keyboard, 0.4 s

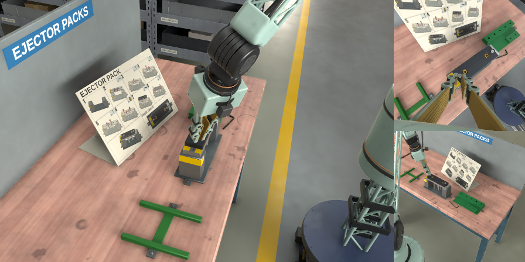R 44 648 795, -16 94 31, 88 -1 48, 11. Camera 821, 4 63 78, 100 -6 0

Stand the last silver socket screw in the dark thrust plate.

> a1 f13 w1 x11
